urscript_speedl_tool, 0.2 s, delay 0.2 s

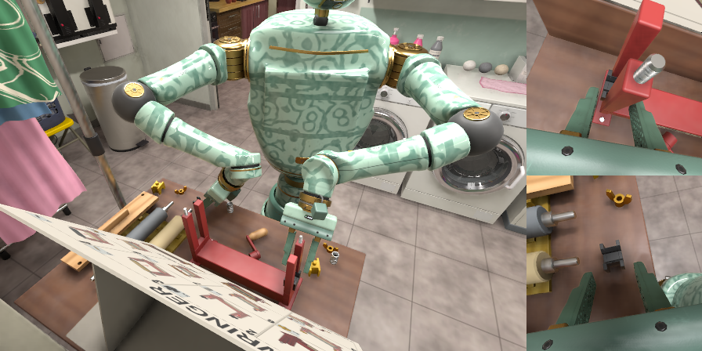R -156 570 576, -56 79 24, 39 -1 92, 46. L 78 523 332, -26 77 -58, -92 -3 38, 38. Base. Camera 619, 1 64 77, 100 -1 0

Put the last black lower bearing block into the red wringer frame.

speedl(in_tool([0.001, -0.002, 0.032, 0.02, -0.01, -0.01]), a=5) # right
rq_move(148) # right
speedl(in_tool([-0.103, -0.119, -0.129, 0.14, -0.46, -0.25]), a=5) # left
rq_move(168) # left
set_base([0.000, 0.000, 0.00])
